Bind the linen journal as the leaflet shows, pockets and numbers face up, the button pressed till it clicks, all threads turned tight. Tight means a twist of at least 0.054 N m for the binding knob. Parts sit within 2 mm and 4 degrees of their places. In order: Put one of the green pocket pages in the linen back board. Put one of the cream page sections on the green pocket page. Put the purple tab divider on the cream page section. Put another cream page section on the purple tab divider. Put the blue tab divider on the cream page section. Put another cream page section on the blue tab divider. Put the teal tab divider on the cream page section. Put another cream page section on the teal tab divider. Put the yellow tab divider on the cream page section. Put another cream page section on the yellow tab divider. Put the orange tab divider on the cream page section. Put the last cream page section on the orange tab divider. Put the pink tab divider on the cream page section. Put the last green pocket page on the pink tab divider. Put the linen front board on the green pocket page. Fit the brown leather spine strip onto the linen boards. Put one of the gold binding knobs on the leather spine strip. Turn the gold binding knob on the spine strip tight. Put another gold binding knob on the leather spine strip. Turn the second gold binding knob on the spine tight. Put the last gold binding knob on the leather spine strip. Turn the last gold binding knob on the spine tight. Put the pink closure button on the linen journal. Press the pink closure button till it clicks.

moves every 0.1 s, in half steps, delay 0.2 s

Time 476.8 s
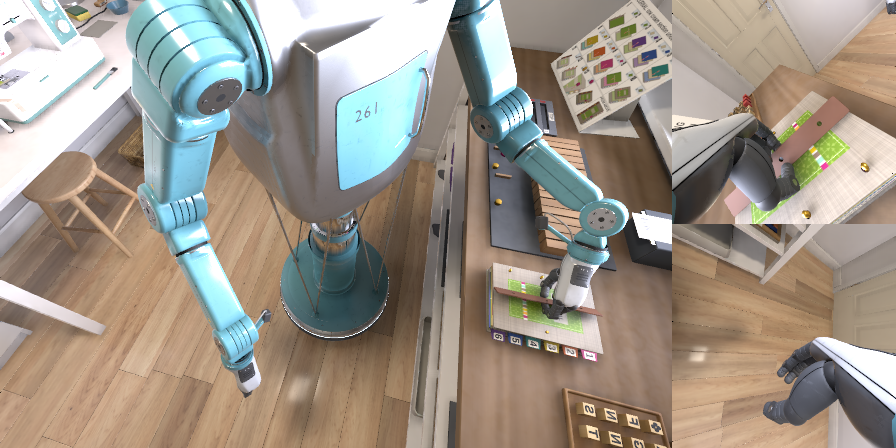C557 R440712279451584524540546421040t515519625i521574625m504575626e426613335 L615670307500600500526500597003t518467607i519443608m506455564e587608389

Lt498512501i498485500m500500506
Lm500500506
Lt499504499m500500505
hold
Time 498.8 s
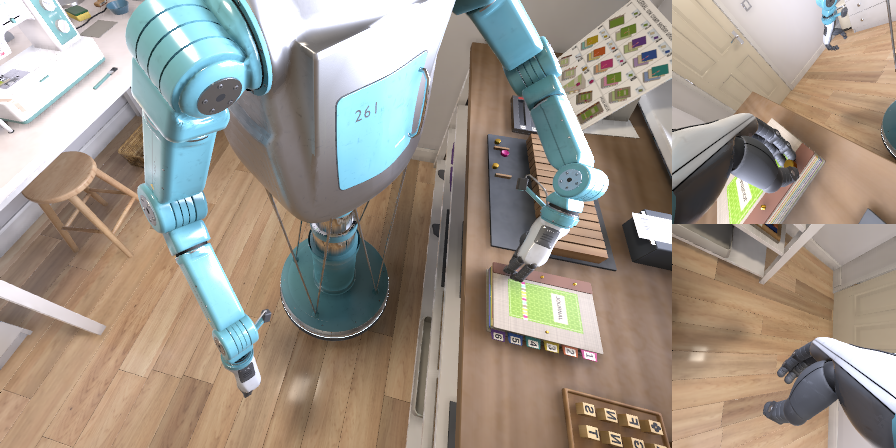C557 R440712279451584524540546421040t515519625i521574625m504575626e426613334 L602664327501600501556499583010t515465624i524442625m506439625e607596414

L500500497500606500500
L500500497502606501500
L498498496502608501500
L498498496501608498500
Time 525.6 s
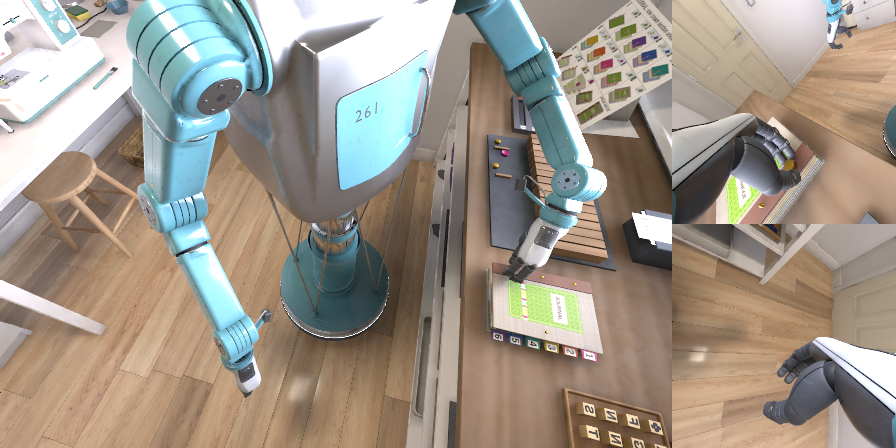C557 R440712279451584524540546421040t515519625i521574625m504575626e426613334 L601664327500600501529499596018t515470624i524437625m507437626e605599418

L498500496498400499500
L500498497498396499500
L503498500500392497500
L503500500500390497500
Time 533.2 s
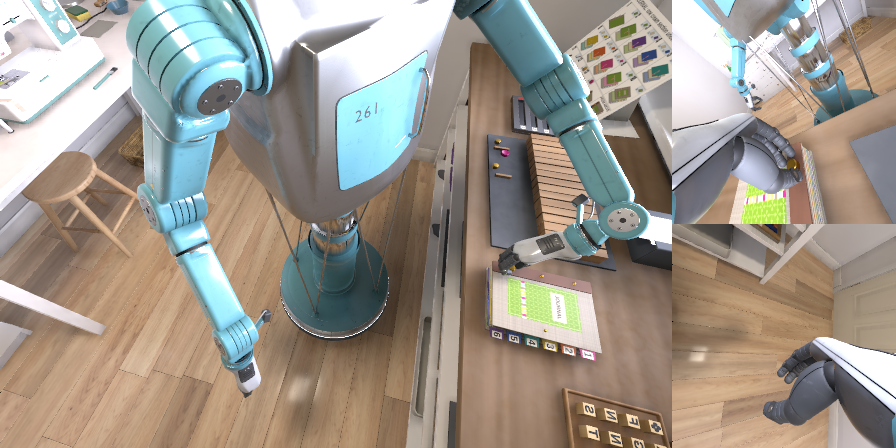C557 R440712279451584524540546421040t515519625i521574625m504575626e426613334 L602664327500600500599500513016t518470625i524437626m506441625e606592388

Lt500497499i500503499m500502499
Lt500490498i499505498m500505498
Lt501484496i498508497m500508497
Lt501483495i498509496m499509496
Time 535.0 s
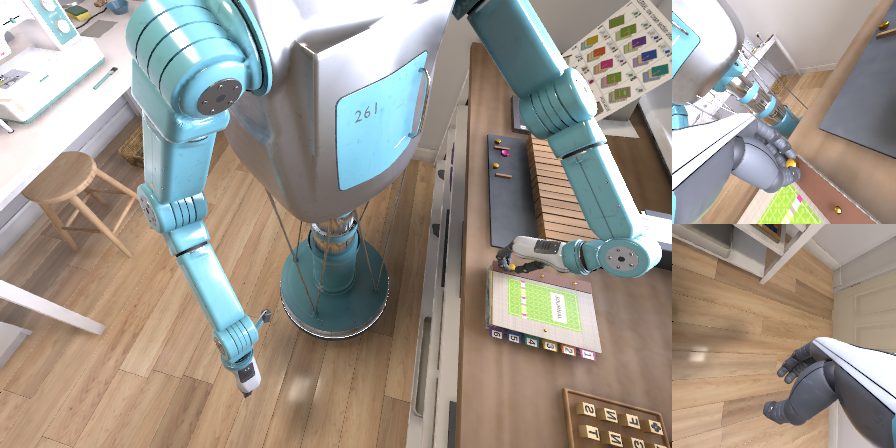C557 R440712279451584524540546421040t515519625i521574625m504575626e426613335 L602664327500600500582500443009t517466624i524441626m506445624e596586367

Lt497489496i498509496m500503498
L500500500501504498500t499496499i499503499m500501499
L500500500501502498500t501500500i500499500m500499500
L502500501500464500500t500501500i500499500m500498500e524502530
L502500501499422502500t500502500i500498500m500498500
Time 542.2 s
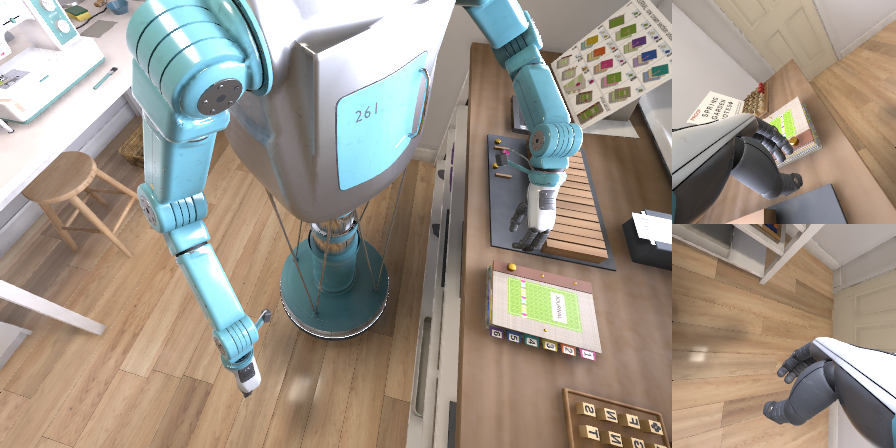C557 R440712279451584524540546421040t515519625i521574625m504575626e426613335 L606656347500600500492500600029t515475624i524431625m506432625e603592441

L515502577500464500500
L516502575500464500500
L518504576500462500500
L518506576500462500500
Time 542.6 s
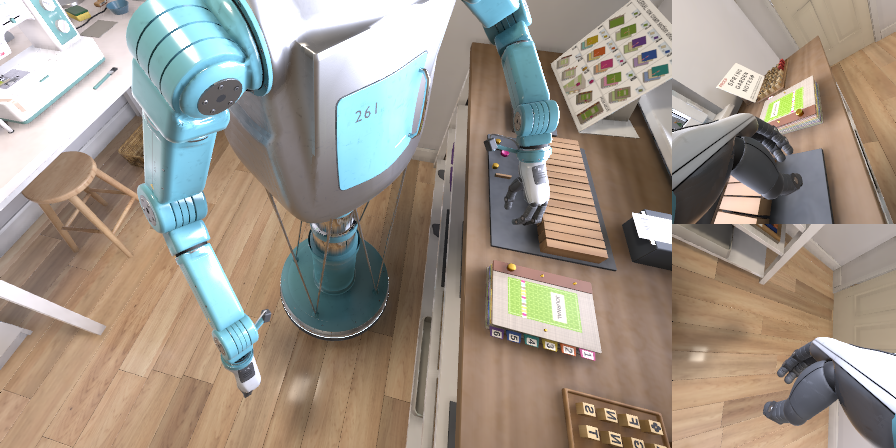C557 R440712279451584524540546421040t515519625i521574625m504575626e426613335 L610656364500600500465500594029t515475624i524431625m506432625e599585456

L515506577502464501500e462478549
L515506577503464500500e458482545
L515508577501462498500
L515510577500462500500
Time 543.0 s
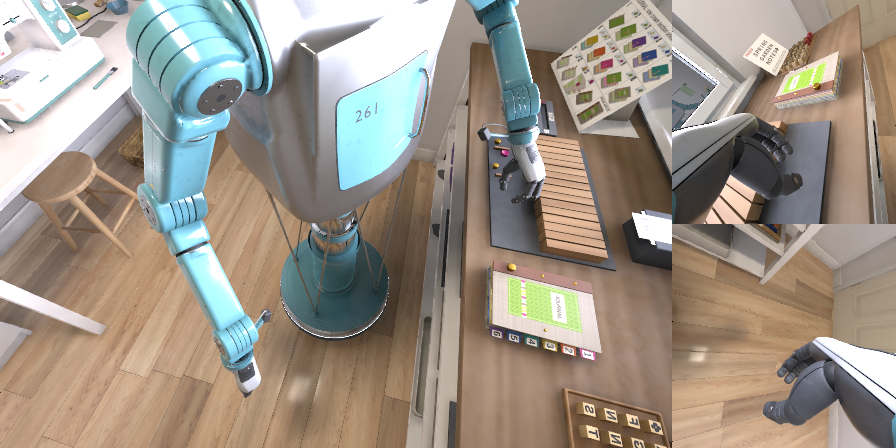C557 R439712279451584524540546421040t515519625i521574625m504575626e426613334 L613657380500600500441500581029t515475624i524431625m506432625e591580467

L516510578502464501500
L516510578503464500500
L515510577501464498500
L515512577501462498500
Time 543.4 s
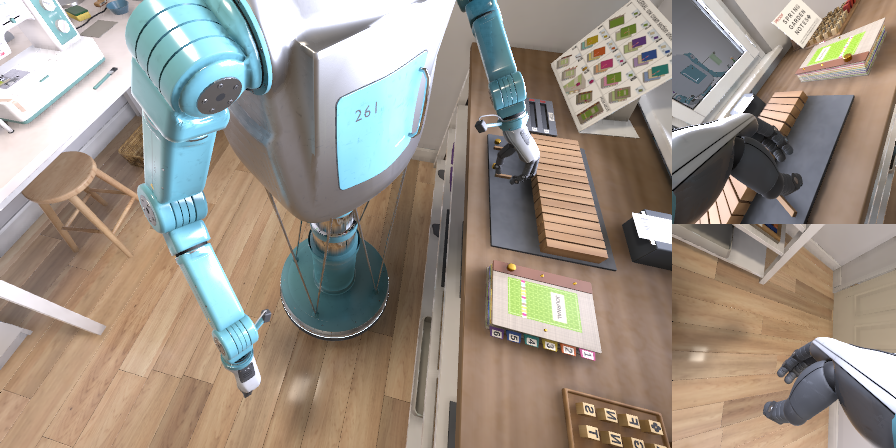C557 R440712279451584524540546421040t515519625i521574625m504575626e426613334 L617659397499600500421500561029t515475624i524431625m506432625e579578475

L516516575501462498500
L516518569500466500500
L511518556500472500500e467506506
L508516540501478498500e479508501
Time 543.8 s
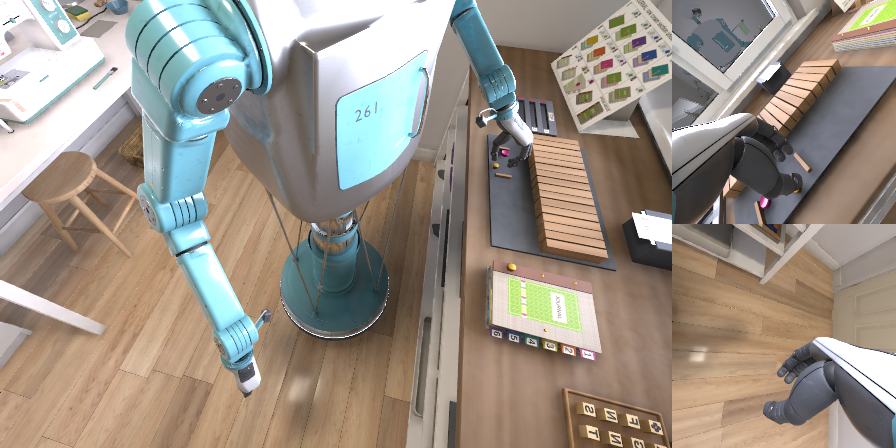C557 R440712279451584524540546421040t515519625i521574625m504575626e426613334 L620662411500600500408500540029t515475624i524431625m506432625e569579478

L505510519e486508499
L501504506500496500500e493504499
L500500500e498502499
hold
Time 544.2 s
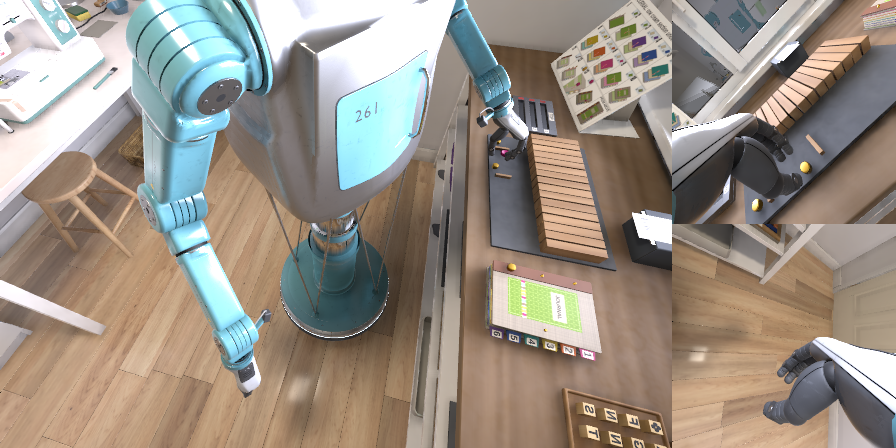C557 R440712279451584524540546421040t515519625i521574625m504575626e426613335 L621665419500600500404500528029t515475624i524431625m506432625e563580479

L501502498
L499520492
L499538486
L500540490
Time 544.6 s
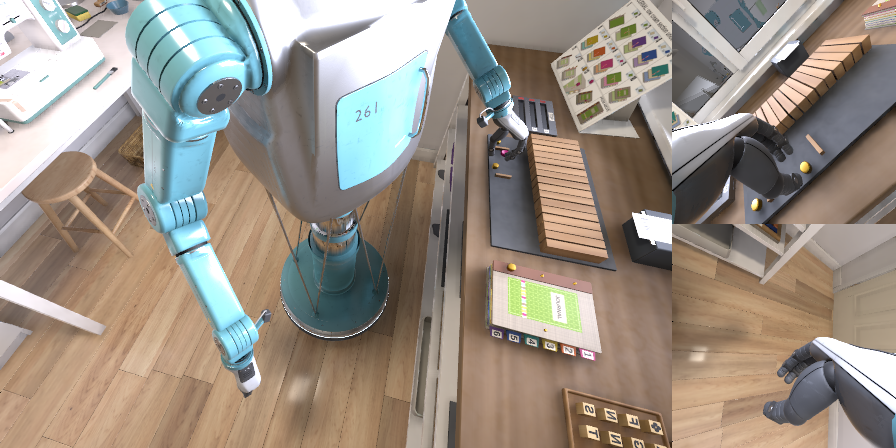C557 R440712279451584524540546421040t515519625i521574625m504575626e426613334 L621666418500600500404500528029t515475624i524431625m506432625e563582478

L500530497
L500516500
hold
hold
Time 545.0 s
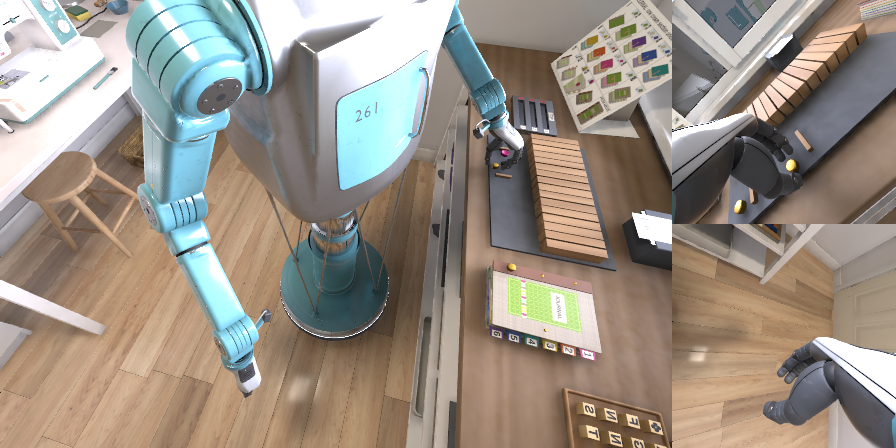C557 R440712279451584524540546421040t515519625i521574625m504575626e426613334 L621673417500600500404500528029t515475624i524431625m506432625e562587475

Lt500498500i500501500m500502500
Lt500496500i500503500m500504500
Lt500496500
Lt500496500i500504500m500504500
Lt500496500i500504500m500504500
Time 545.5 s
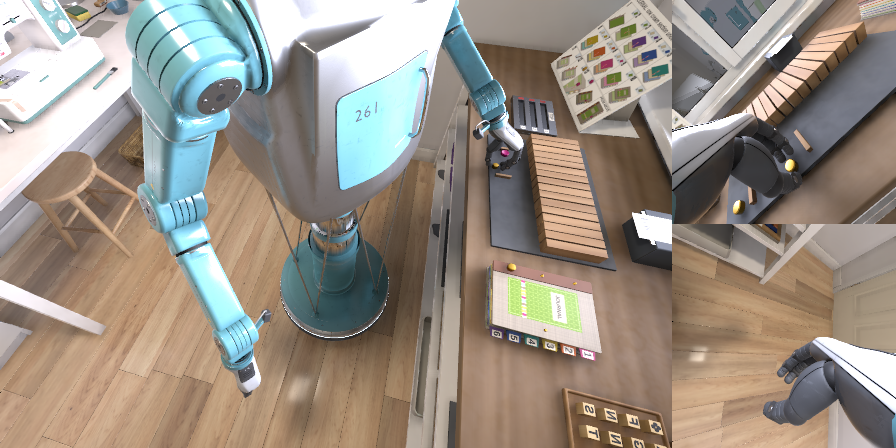C557 R440712279451584524540546421040t515519625i521574625m504575626e426613334 L621673417500600500404500528024t515472624i524433625m506434625e562587475

Lm500504500
Lt500497500i500504500m500504500
Lt499497500i500504500m500504500
Lt499499500i500504500m500499500
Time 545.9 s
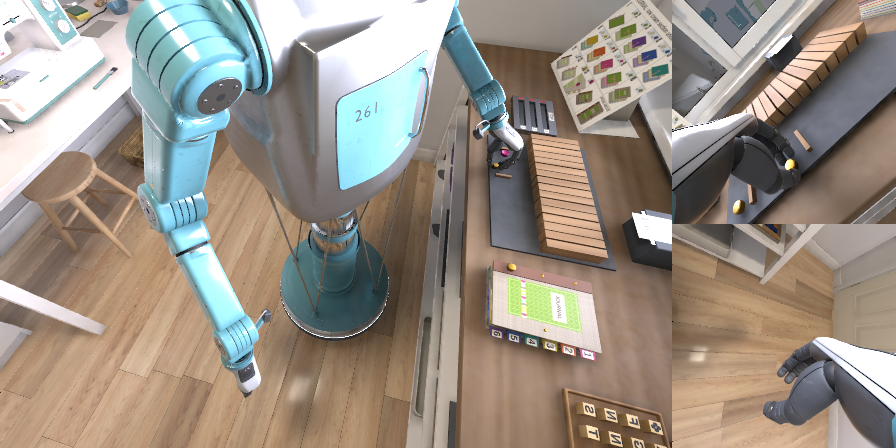C557 R440712279451584524540546421040t515519625i521574625m504575626e426613334 L621673417500600500404500528015t516468624i524438625m506439625e562587475

Lt500501500i500504500m500499500
Lt500497499i499500500m500501499
Lt501493498i499501499m500504499
hold
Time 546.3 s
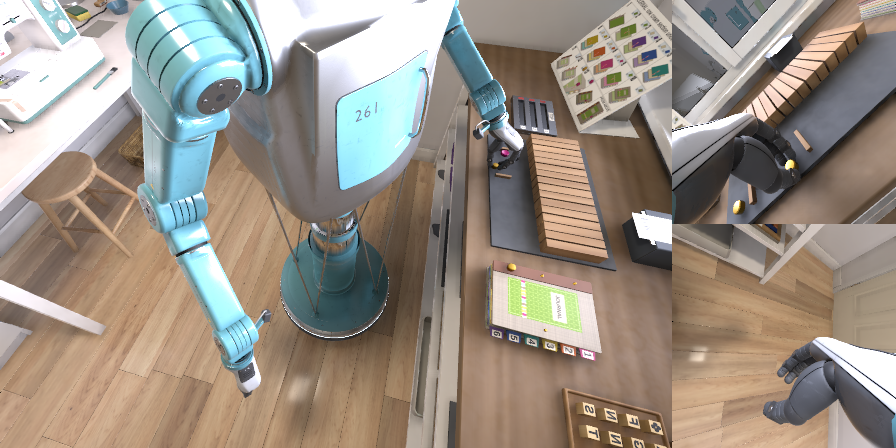C557 R440712279451584524540546421040t515519625i521574625m504575626e426613334 L621673417500600500404500528014t515469624i524441625m506439625e562587475

Lt501493498i500502499
Li500503499
hold
Lt500494499m500504499
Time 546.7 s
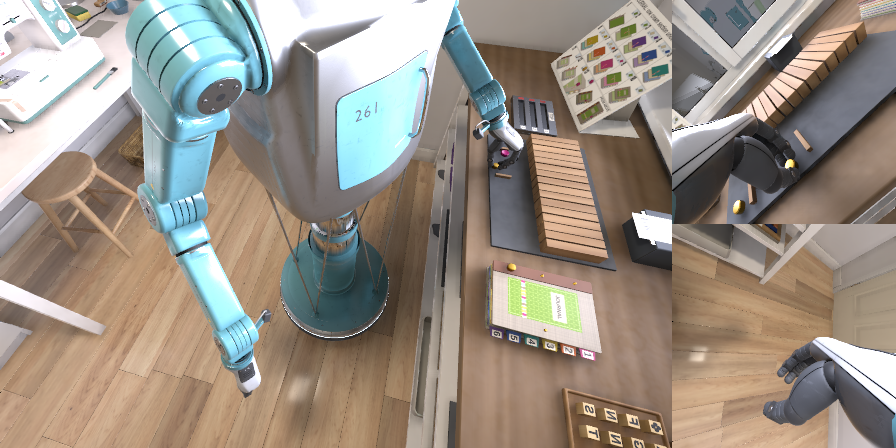C557 R440712279451584524540546421040t515519625i521574625m504575626e426613334 L621673417500600500404500528012t516466624i524440625m506440625e562587475

L498498499
L498484499
L499470494
L499464466500492500500
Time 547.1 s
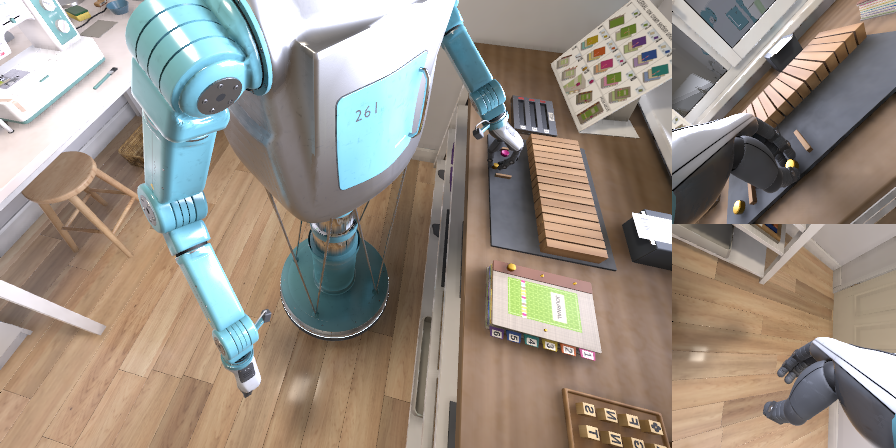C557 R440712279451584524540546421040t515519625i521574625m504575626e426613334 L621672417500600500404500528011t516466624i524440625m507440625e562587475

L498470436500482500500
L496478414500476500500t500493498e508568449
L496484404502474501500t500492498i499503499m500504498e509582429
L497488399500474500500t500491497i499504499m499505498e505588411
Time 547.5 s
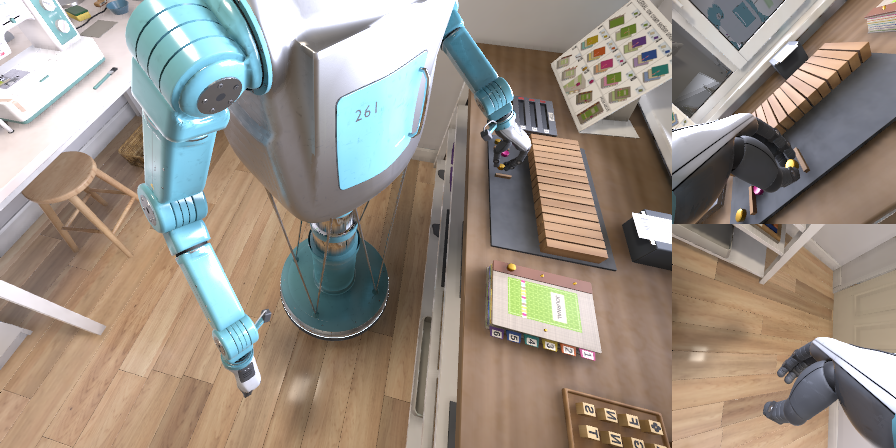C557 R440712279451584524540546421040t515519625i521574625m504575626e426613334 L621666407500600500402500519011t516466624i524440625m507440625e562590473

L495490398500474500500e503582399
L494492400500474500500
L494492400500474500500
L495492398500474500500
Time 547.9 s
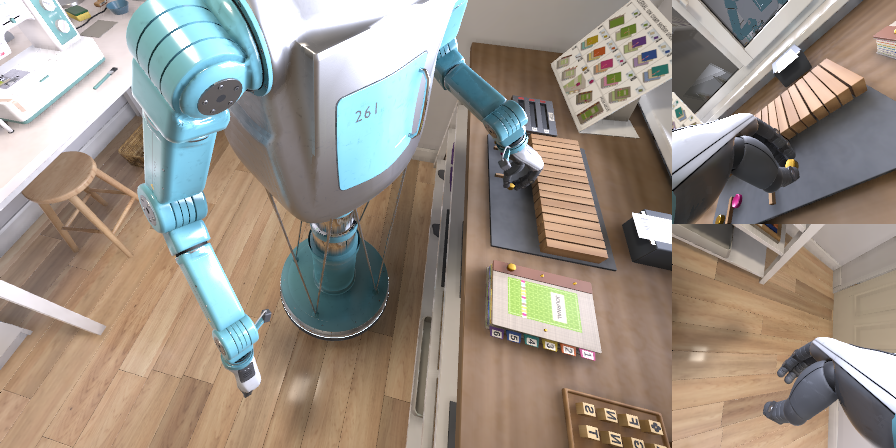C557 R439712279451584524540546421040t515519625i521574625m504575626e426613335 L620663383500600500400500497010t515466624i524440625m506441625e563611449

L495490398500472500500
L495492398500472500500
L494492397500474500500e521510383
L494492397500474500500e531496389
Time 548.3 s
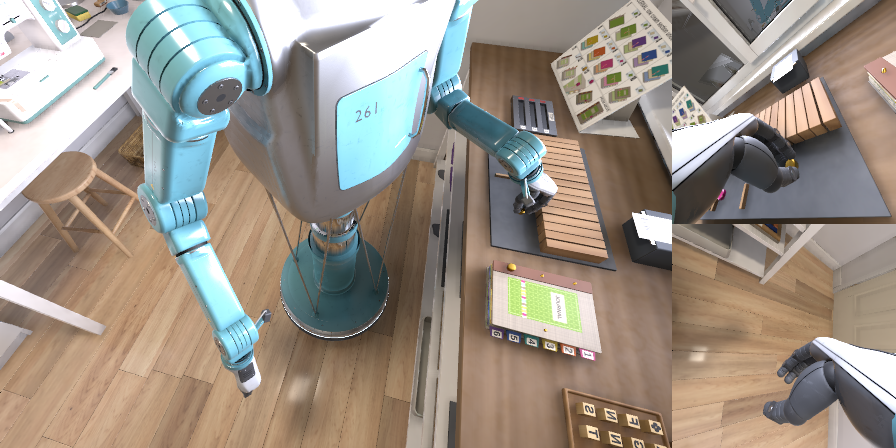C557 R440712279451584524540546421040t515519625i521574625m504575626e426613335 L619661361500600500403500476010t515466624i524440625m506441625e563620421

L496492401500474500500e520488384
L496494401500474500500e506482381
L495496405500476500500e504472387
L495498421498480499500e511468411
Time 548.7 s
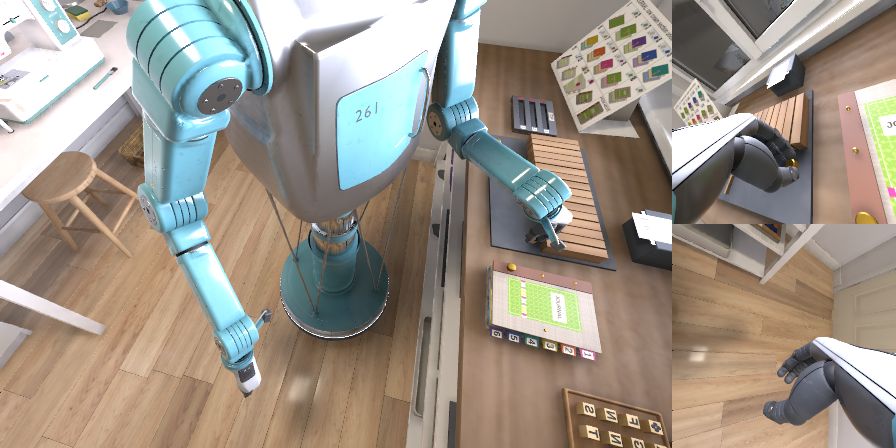C557 R440712279451584524540546421040t515519625i521574625m504575626e426613335 L618660341500600500409500459010t515466624i524440625m506441625e568619402

L497500443498484499500e517472439
L499500473e512484469
L499500492
hold
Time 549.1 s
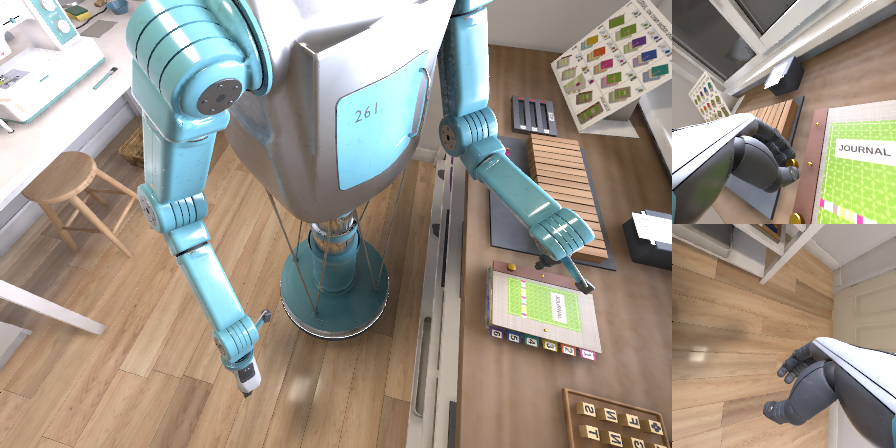C557 R440712279451584524540546421040t515519625i521574625m504575626e426613334 L617659326500600500415501447010t515466624i524440625m506441625e570613382

L500500500499500502500
hold
L501500498m500506497
L506506489e512494492
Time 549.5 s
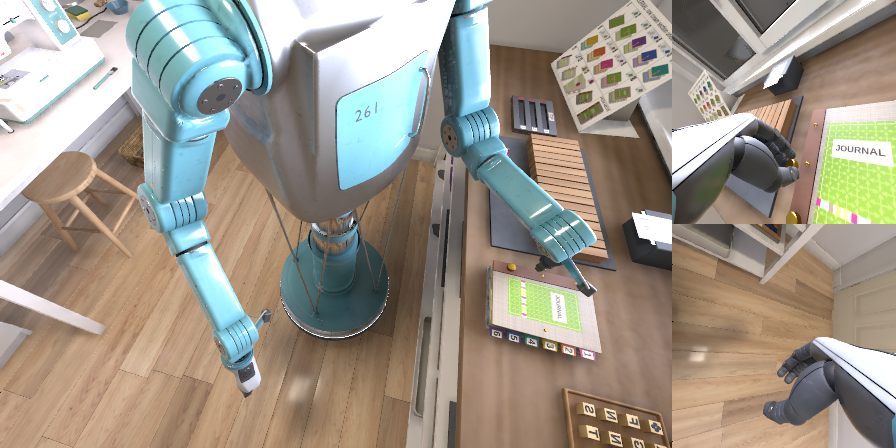C557 R440712279451584524540546421040t515519625i521574625m504575626e426613334 L617659326500600500415500447010t515466624i524440625m506441625e570612381

L511512480e523486485
L510514485e517488485
L506514492
L501512496
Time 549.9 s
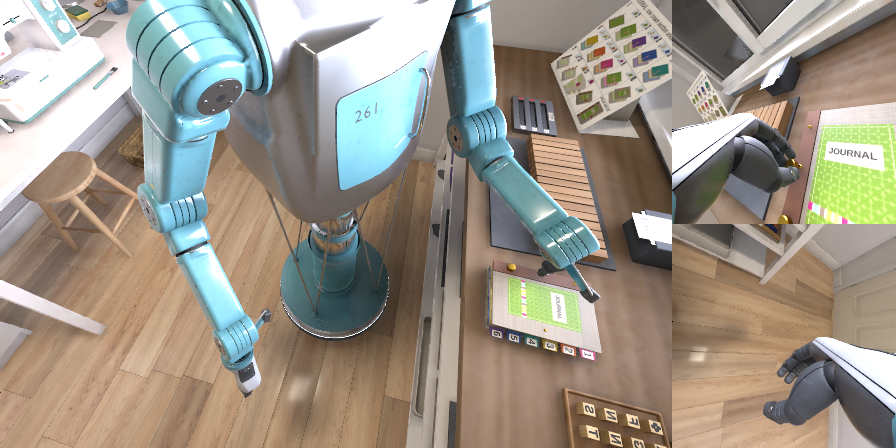C557 R440712279451584524540546421040t515519625i521574625m504575626e426613335 L618661323500600500415500447010t515466624i524441625m506441625e573611379

L498510499500508500500
L500506500500544500500
L502502501500582500500
L502502501500602500500e538522606
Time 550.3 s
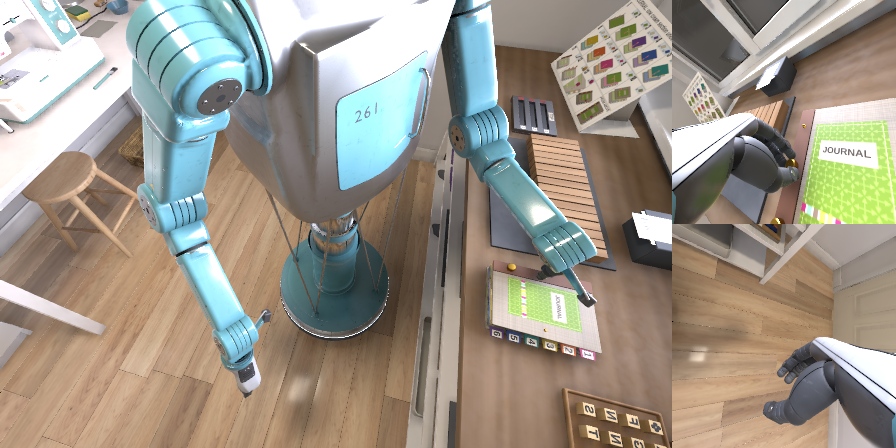C557 R440712279451584524540546421040t515519625i521574625m504575626e426613335 L619664322500600500412500452010t515466624i524441625m506441624e573610379

L502502501500608500500
L502502501500608500500t499491498m500503499
L500502500499608502500
L500502500499608502500
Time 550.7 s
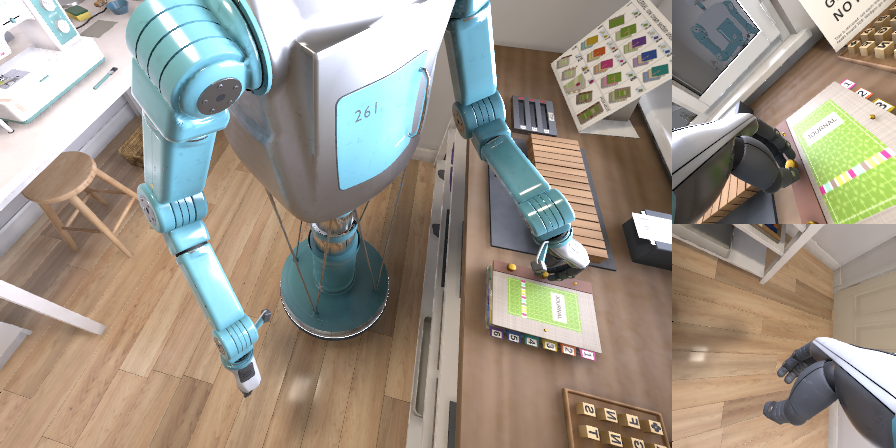C557 R439712279451584524540546421040t515519625i521574625m504575626e426613334 L619664322500600501406500534010t515467624i524441625m506442624e583614403

L500502500499606502500
L500502500499602502500
L500502500499600502500
L500502500499592502500
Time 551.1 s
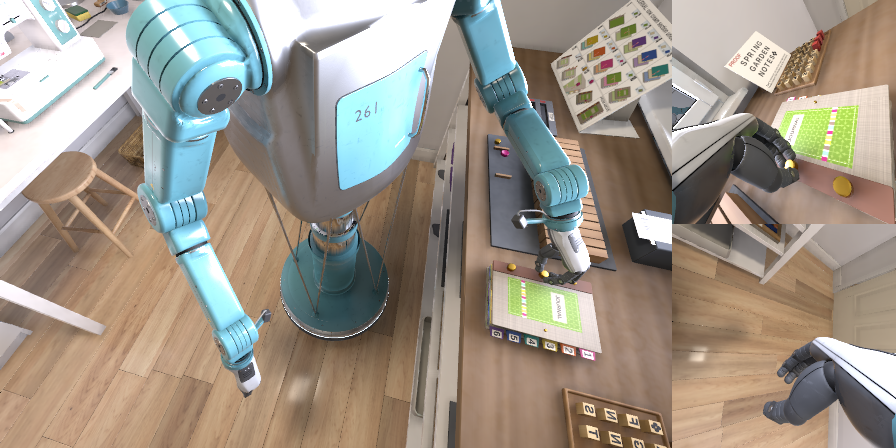C557 R440712280451584524540546421040t515519625i521574625m504575626e426613334 L619664322500600501449499586010t514467624i524441625m506442624e595608414

L503502500499586502500
L503502500500584500500
L503502500500584500500
L501502498502588501500
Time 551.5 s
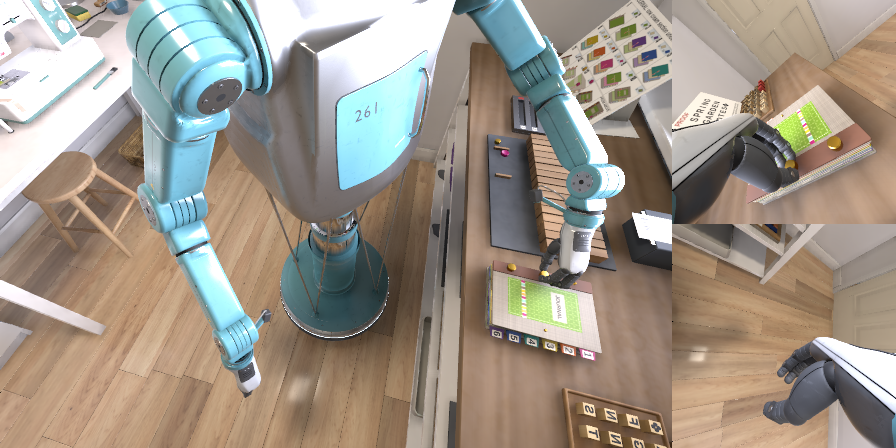C557 R439712280451584524540546421040t515519625i521574625m504575626e426613334 L619664323501600501522499598010t515466624i524441625m506442624e609594411

L501502498500592503500
L501502496499596502500
L500502497499572502500
L498500499500534500500
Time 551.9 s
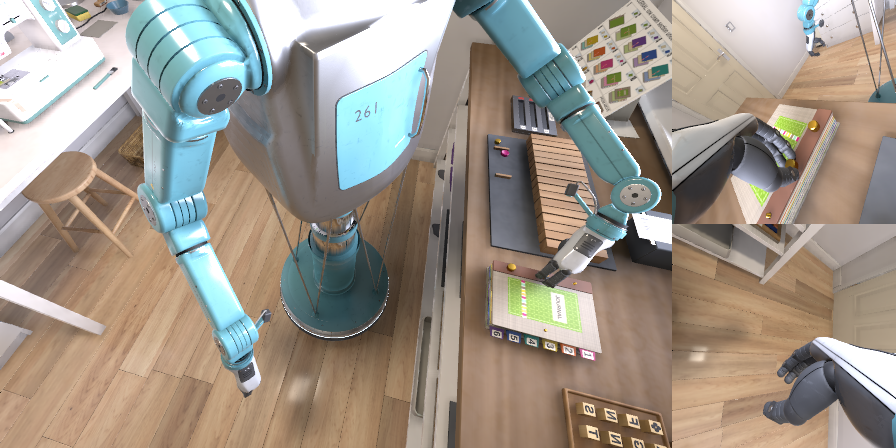C557 R440712280451584524540546421040t515519625i521574625m504575626e426613335 L619664323500600500572500569010t515466624i524441625m506442624e609592398

L498500499
hold
hold
L498502499500502500500t500496499i499502500m500501500
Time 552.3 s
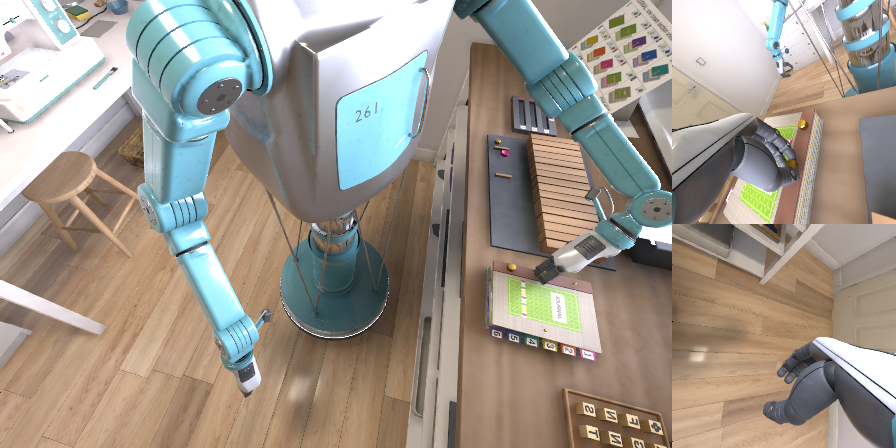C557 R440712280451584524540546421040t515519625i521574625m504575626e426613335 L619664322500600500586500550010t515466624i524441625m506442624e607589386

L498502499500506500500t500501500i500499500m500499500
L499502502500482500500
L499502502500442500500t500501500i500498500m500498500
L500502503500414500500t500501500i500498500m500497500
